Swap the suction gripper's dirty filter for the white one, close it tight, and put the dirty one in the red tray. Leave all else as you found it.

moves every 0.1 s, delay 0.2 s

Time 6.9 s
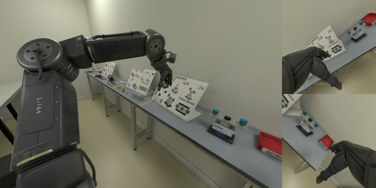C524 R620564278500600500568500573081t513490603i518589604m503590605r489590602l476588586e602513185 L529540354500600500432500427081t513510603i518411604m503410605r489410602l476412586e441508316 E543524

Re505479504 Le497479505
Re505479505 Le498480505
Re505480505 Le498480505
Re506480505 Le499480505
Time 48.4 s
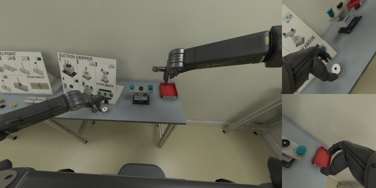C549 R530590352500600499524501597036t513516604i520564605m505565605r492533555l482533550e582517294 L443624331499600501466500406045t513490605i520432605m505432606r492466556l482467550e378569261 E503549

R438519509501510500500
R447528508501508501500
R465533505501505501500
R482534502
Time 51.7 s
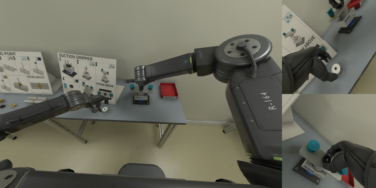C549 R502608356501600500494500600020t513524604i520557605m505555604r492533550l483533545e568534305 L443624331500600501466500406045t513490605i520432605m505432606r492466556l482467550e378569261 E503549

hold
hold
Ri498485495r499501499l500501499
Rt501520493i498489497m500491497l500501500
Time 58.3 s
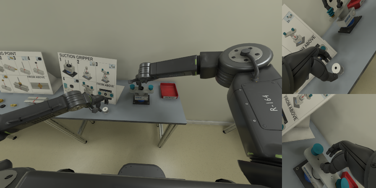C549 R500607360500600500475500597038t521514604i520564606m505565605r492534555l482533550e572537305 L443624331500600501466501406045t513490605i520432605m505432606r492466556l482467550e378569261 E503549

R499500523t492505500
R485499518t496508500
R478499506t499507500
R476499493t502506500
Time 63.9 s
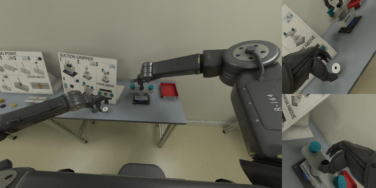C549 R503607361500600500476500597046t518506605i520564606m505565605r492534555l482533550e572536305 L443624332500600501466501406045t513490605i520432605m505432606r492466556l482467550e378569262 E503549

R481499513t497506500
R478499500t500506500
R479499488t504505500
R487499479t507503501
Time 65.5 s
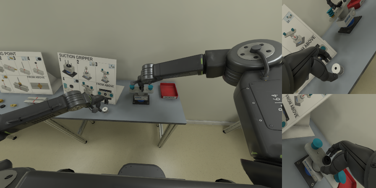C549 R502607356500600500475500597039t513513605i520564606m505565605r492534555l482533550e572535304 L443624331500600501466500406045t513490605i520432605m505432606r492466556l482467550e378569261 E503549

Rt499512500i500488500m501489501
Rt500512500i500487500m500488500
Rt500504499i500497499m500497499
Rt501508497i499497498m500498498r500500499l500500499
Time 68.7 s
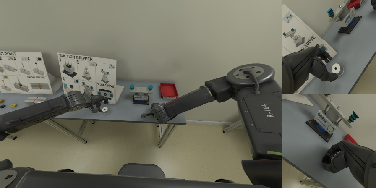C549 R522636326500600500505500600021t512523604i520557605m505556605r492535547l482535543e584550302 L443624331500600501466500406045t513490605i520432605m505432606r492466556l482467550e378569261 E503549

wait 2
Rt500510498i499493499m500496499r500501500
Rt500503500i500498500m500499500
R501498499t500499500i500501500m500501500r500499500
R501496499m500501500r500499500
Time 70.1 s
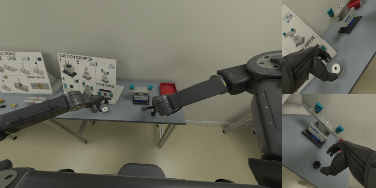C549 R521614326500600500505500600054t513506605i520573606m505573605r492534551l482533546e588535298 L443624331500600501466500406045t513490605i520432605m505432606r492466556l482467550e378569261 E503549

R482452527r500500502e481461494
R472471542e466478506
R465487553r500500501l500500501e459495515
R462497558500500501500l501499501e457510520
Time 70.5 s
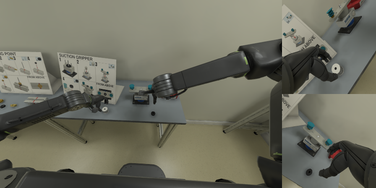C549 R517597334500600500505500600060t513503605i520575606m506576605r492533555l482533549e584522296 L443623332500600501466500406045t513490605i520432605m505432606r492466556l482467550e377569261 E503549

R464508555e459523522
R468520548e462530521
R479531533e472532517
R489537518
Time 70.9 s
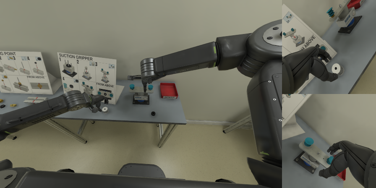C549 R505598352500600498505502600060t513503605i520575606m506576605r492533555l482532550e570527302 L443624331500600501466500406045t513490605i520432605m505432606r492466556l482467550e378569261 E503549

R497535506
R500529501
R501518499
hold
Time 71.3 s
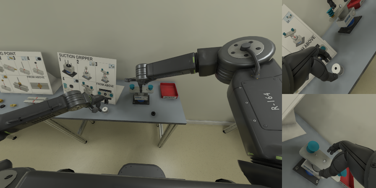C549 R502609357500600499505501600060t513503605i520575606m506576605r492533555l482532550e566535305 L443623331500600501466500406045t513490605i520432605m505432606r492466556l482467550e378569261 E503549

hold
hold
hold
Rt500502500i500499500m500497500
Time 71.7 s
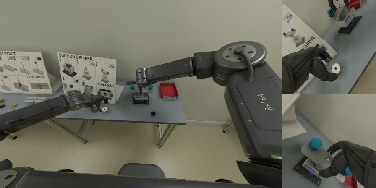C549 R502611357499600500505500600060t513503605i520575606m506576605r492533555l482532550e565536306 L443624331500600501466500406045t513490605i520432605m505432606r492466556l482467550e378569261 E503549

Rt500508500i500493500m500492500
Rt500512500i500490500m500488500
Ri500490500m500495500
Rt500499500i500501500m500499500
Rt500509499i499497499m499495498r500500499
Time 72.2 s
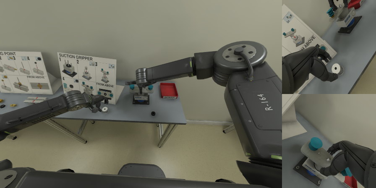C549 R502611357499600500505500600047t513509605i520568606m506569606r492533555l482532550e565536306 L443624331500600501466500406045t513490605i520432605m505432606r492466556l482467550e378569261 E503549

Rt501520497i499492499m499490498r500500498l500500498
Rt502528494i499487498m499486496r500500497
R501498499l501500498
R501492499t502528493i499485498m500485496r500500498l501500498
R501486499r500500498
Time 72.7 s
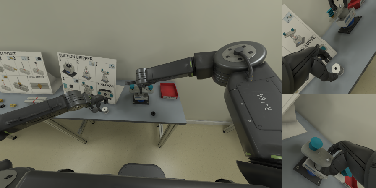C549 R502612357499600500505501600045t513511604i520568605m505568605r492533553l482532548e565536306 L443623331500600501466500406045t513490605i520432605m505432606r492466556l482467550e378569261 E503549

R501479499r500500498l500500498
R501473498r500500498l500500498
R500462497
R499454493r500501498l500501498
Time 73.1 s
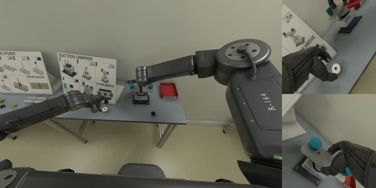C549 R502607357500600500505500600044t513511604i520568605m505568605r492533551l483533546e566533305 L443623331500600501466500406045t513490605i520432605m505432606r492466556l482467550e378569261 E503549

R496457477
R492468458
R489482442
R488494436500500499500r499501499l500501499
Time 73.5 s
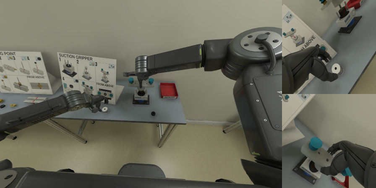C549 R501594353499600500505500600044t513511604i520568605m505568605r492534549l482533544e568525302 L443624331500600501466500406045t513490605i520432605m505432606r492466556l482467550e378569261 E503549

R489514442e488495500
R492533455e484508506
R496551472e482522511
R498561486r500501499l500501500e483533514
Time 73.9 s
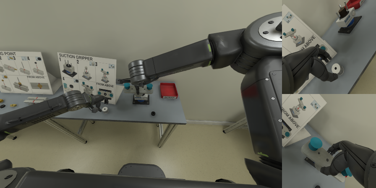C549 R497594334500600501505499600044t513511604i520568605m505568605r491535548l482534543e566523302 L443623331500600501466500406045t513490605i520432605m505432606r492466556l482467550e378569261 E503549

R500564494500500500500e484538514
R501561497e485539512
R501550498
R501538498
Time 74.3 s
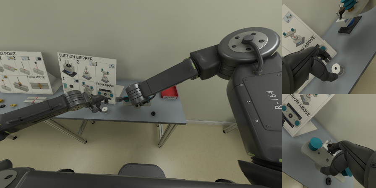C549 R496614329500600500505500600044t513511604i520568605m505568605r491536547l482535543e560534306 L443624331500600501466500406045t513490605i520432605m505432606r492466556l482467550e378569261 E503549

R501527498
R501521498
R501513498
R501506499
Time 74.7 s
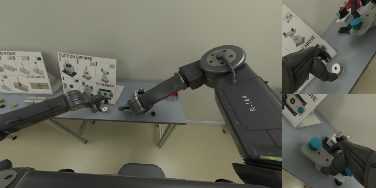C549 R496627329501600500505500600044t513511604i520568605m505568605r491536547l482535543e558541307 L443623331500600501466500406045t513490605i520432605m505432606r492466556l482467550e378569261 E503549

hold
hold
Rt501521496i499489499m500488498
Rt500507500i500496500m500496500
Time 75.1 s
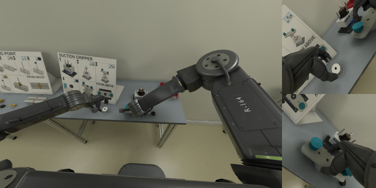C549 R496629329500600500505500600048t512509605i520569606m506569605r491536547l482535543e558543308 L443623331500600501466500406045t513490605i520432605m505432606r492466556l482467550e378569261 E503549

R501499499t500499500i500501500m500501500
Rt500499500i500501500m500501500
R501498499t500499500i500502500m500502500
R501497499t500498500i500502500m500502500
R501490499t500494500i500505500m500505500r500499501l500499501
R501481499t500493500i500506500m500506500r500498503l500500502
R501465499t500495500i500504500m500504500r500499505l500499503
R501450499t500498500r500499504l501497504
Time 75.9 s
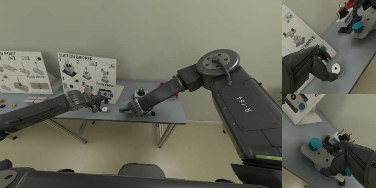C549 R496627329500600500505500600055t512505605i520573606m506573606r491535548l482535543e558541307 L443623331500600501466500406045t513490605i520432605m505432606r492466556l482467550e378569261 E503549

R501439499l501498504
R501435501t500501500r500500502l500500503
R504440513r500500502l500500502
R507451528
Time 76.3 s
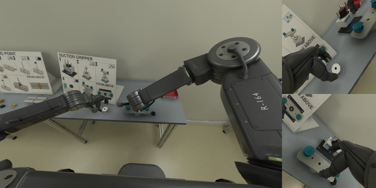C549 R496612329500600501505499600061t512502605i520576606m506576605r492534552l482533548e562529304 L443623331500600501466500406045t513490605i520432605m505432606r492466556l482467550e378569261 E503549

R510468545r500500502
R513485556l500500501
R513503559
R513518554e498521508
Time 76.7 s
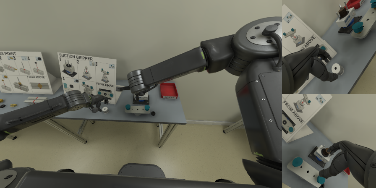C549 R498597339500600500505500600061t512503605i520576606m506576605r492534555l482533549e567525302 L443623332500600501466500406045t513490605i520432605m505432606r492466556l482467550e378569261 E503549

R510530537e494524509
R506537520
R503535507501500501500e496527508
R502531501e501530507
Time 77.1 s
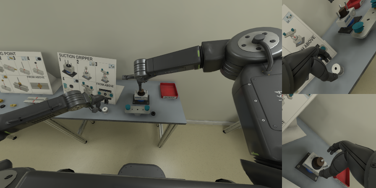C549 R501602355500600499505501600060t512503605i520576606m506576605r492534555l482533550e566531304 L443624331500600501466500406045t513490605i520432605m505432606r492466556l482467550e378569261 E503549

R501525499
R501521499
R501514499
hold
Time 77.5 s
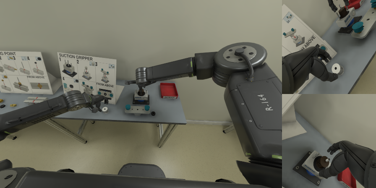C549 R502612357500600500505500600060t512503605i520576606m506576605r492534555l482533550e566539306 L443623331500600501466500406045t513490605i520432605m505432606r492466556l482467550e378569261 E503549

hold
hold
hold
Rt500505500i500495500m500495500
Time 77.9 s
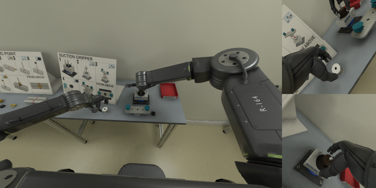C549 R502615357500600500505500600060t512503605i520576606m506576605r492534555l482533550e566541307 L443623331500600501466500406045t513490605i520432605m505432606r492466556l482467550e378569261 E503549

Rt500511500i500490500m500489500
Rt500511500i500489500m500488500
Rt500511500i500489500m500488500
Rt500510500i500487500m500487500
Rt500510500i500494500m500494500
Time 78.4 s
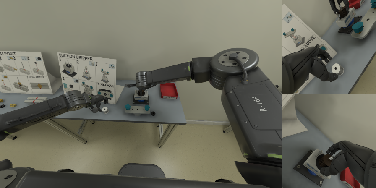C549 R502615357500600500505500600040t512513605i520566606m506565606r492534555l482533550e566541307 L443623331500600501466500406045t513490605i520432605m505432606r492466556l482467550e378569261 E503549

Rt500503500i499493500m500499500
Rt501505499i499497499m499497498
Rt501510497i499494498m499493497r500500498l501500498
Rt502516496i499492498m499491497
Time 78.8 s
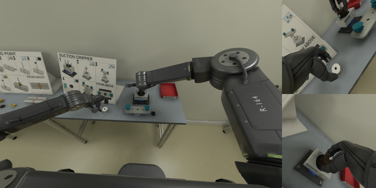C549 R502615357500600500505500600029t512517605i520558606m506559606r492534555l482533550e566541307 L443623331500600501466500406045t513490605i520432605m505432606r492466556l482467550e378569261 E503549

R501496498t501513497i499494498m500493498r500500497
R501490498m500494498l501500498
R501484498i499493498r500500498
R501480499t501513497r500500498l501500498
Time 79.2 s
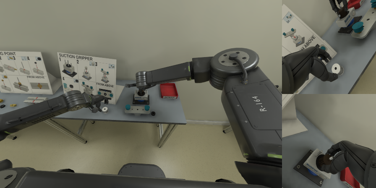C549 R502615357500600500505500600028t513518604i520558605m505558605r492534553l482533548e566540306 L443624331500600501466500406045t513490605i520432605m505432606r492466556l482467550e378569261 E503549

R501478498
R501477498r500500498l500500498
R501475498t501514497m500493498r500500498l500500498
R501472499i499492498r500500498
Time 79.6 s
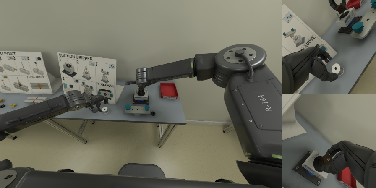C549 R502609356500600500505500600027t513518604i520558605m505558605r492534551l483533546e567536306 L443623331500600501466500406045t513490605i520432605m505432606r492466556l482467550e378569261 E503549

R509470501t500514497r500501498l500501499
R523469506500498500500
R540475511500497500500
R555484516500496500500
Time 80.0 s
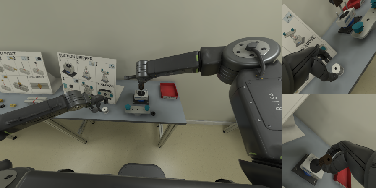C549 R503600357500600500505500600027t512518604i520558605m505558605r492534548l482533544e570532304 L443624331500600501466500406045t513490605i520432605m505432606r492466556l482467550e378569261 E503549

R563493518500496500500r500501499l500501499
R566499519500496500500
R565507519500496499500
R562516518500496499500
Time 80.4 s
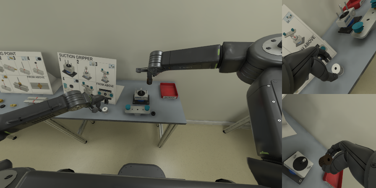C549 R520595362500600500500500600027t512518604i520558605m505558605r492535548l482534543e585531299 L443623331500600501466500406045t513490605i520432605m505432606r492466556l482467550e378569261 E503549

R560525518500496499500
R559531517500496500500
R557533516500496500500e522520490
R555533515501496500500e518518491
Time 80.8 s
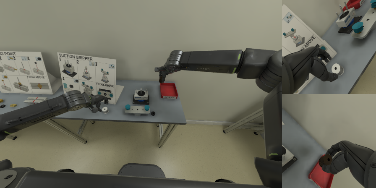C549 R540600369500600500496500600027t512518604i520558605m505558605r492535547l482535543e596537294 L443623331500600501466500406045t513490605i520432605m505432606r492466556l482467550e378569261 E503549

R547528513501497500500e513518494
R537522510501498500500e509516496
R524514506e505511498
R513507503
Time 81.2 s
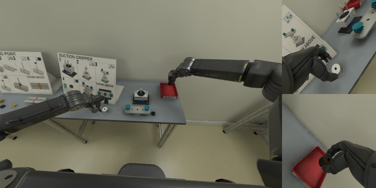C549 R557611374500600500491500600027t512518604i520558605m505558605r492535547l482535543e601543292 L443624331500600501466500406045t513490605i520432605m505432606r492466556l482467550e377569261 E503549

hold
hold
hold
hold
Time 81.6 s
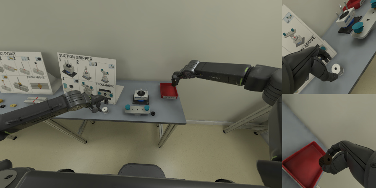C549 R561614375500600500491500600027t512518604i520558605m505558605r492535547l482535543e602544291 L443624331500600501466500406045t513490605i520432605m505432606r492466556l482467550e377569261 E503549

hold
hold
R499499499500499500500
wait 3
L500506499
L500512499499500500500
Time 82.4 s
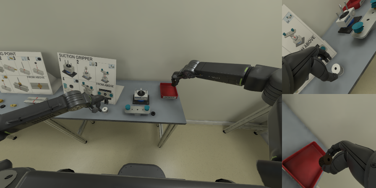C549 R561614375500600500490500599027t512518604i520558605m505558605r492535547l482535543e601544291 L443624331500600501466500406045t513490605i520432605m505432606r492466556l482467550e377569261 E503549

L500518499
L500520499
L500518499
L501514498
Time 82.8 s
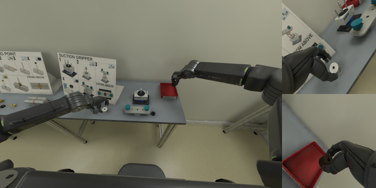C549 R561614375500600500490500599027t512518604i520558605m505558605r492535547l482535543e601544291 L443628331500600500466500406045t513490605i520432605m505432606r492466556l482467550e378571261 E503549

L500509499
hold
L500501499
Le500498502
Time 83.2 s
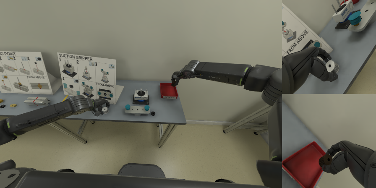C549 R561614375500600500490500599027t512518604i520558605m505558605r492535547l482535543e601544291 L443632331500600500466499406045t513490605i520432605m505432606r492466556l482467550e379572261 E503549

hold
hold
hold
hold
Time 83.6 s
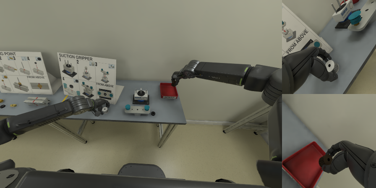C549 R561614375500600500490500599027t512518604i520558605m505558605r492535547l482535543e601544291 L443632331500600500466500406045t513490605i520432605m505432606r492466556l482467550e378571262 E503549

Lt500495500i500506500m500506500
Lt500489500i500511500m500512500
Lt500488500i500512500m500513500
Lt500489500i500505500m501506500
Lt500498499i499501500m500502499
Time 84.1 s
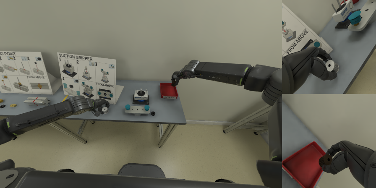C549 R561614375500600500490500599027t512518604i520558605m505558605r492535547l482535543e601544291 L443632331500600500466500406029t513483605i520441605m505441606r492466556l482467550e378571262 E503549

Lt500492498i499503499m500504498r500500499l500500499
Lt501487496i499506498m500508496r500500497l500500498
Lt501483496i499508498m500509497
L501493499t501484496m500508497l501500498
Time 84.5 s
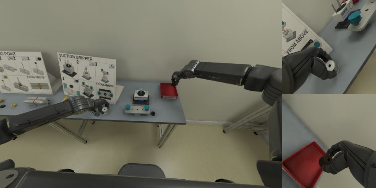C549 R561614375500600500490500599027t512518604i520558605m505558605r492535547l482535543e601544291 L443632331500600500466500406028t513482605i520441605m505442606r492466555l482467549e378571262 E503549

L501483499t501484496m500508497r500500498l501500498
L500468499t500488497i499505499m500506498r500500498
L500452499t500489498r500500498l500500498
L500439499r500500498l500500498
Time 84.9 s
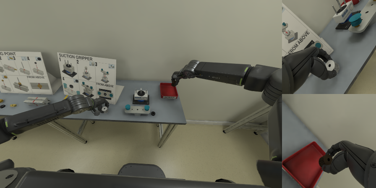C549 R561614375500600500490500599027t512518604i520558605m505558605r492535547l482535543e601544291 L443628331500600500466500406027t513482604i520441605m505442605r492466552l483467547e378570261 E503549

L500431499t501487497r500500498
L506431501500499499500t501486497i499507499m500507498r500500498l500499498
L515436505500497499500t501484496m499508497r500499498
L530450511500494499500t501484496i499508498e517503540
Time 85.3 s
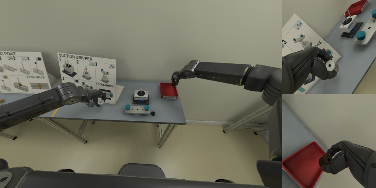C549 R561614375500600500490500599027t512518604i520558605m505558605r492535547l482535543e601544291 L443607332500600500466500406028t513482604i520441605m505442605r492467550l482467545e377564261 E503549

L546470518500493500500l500499499e530507558
L558486524500492500500m500508498r500499499e539504567
L565495527500492501500t501486497i500506498m501507498e545494569
L567497527501492501500t501485497i500507499l500499499e551485566
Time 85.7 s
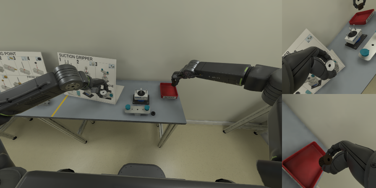C549 R561614375500600500490500599027t512518604i520558605m505558605r492535547l482535543e601544292 L455595337501600500473500404027t513482604i520442605m504442605r492466548l482466543e384565277 E503549

L567498527501491501500t501484496i499508498m500508497r499499499e556478561
L567499527501491500500e559474554
R500499498 L568499527501492500500e563470548
Re499502501 L566501526501492499500e565467540
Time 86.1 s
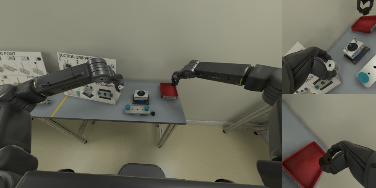C549 R561614375500600500490500599027t512518604i520558605m505558605r492535547l482535543e601544291 L477595346500600499483499402027t513482604i520442605m505442605r491464547l482465542e401559297 E503549

L563503525501492499500e567464533
L551508520502493499500e557470523
L532515513502494500500e539478513
L515516506e521489506
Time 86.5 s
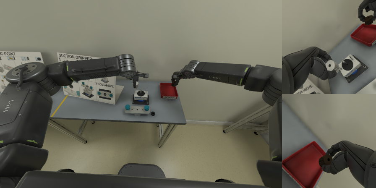C549 R561614375500600500490500599027t512518604i520558605m505558605r492535547l482535543e601544291 L497596354500600499491499400027t513482604i520442605m505442605r491464547l482465542e422548309 E503549

L504512502e508495502
hold
Lt500488498i500505499m500506499r500499500
hold
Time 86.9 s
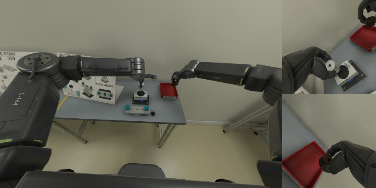C549 R561614375500600500490500599027t512518604i520558605m505558605r492535547l482535543e601544291 L501600356500600500495500400027t513482604i520442605m505442605r491464547l482465542e427545310 E503549

hold
Lm500506498
hold
hold
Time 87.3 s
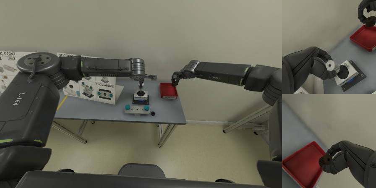C549 R561614375500600500490500599027t512518604i520558605m505558605r492535547l482535543e601544291 L501600356500600501495501400028t513482605i521442605m505442606r491464547l482465542e427545310 E503549

L498499499
hold
Rt502514496r499501500
hold
hold
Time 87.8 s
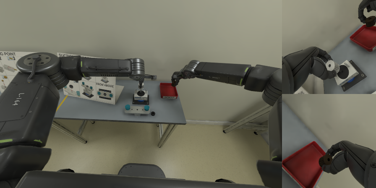C549 R561614375500600500490500599027t512518604i520558605m505558605r492535547l482535543e601544291 L501600356500600501495501400028t513482605i521442605m505442606r491464547l482465542e427545310 E503549

L500500499
L500501499e502496500
L500503499e502495500
L499504499e502496500
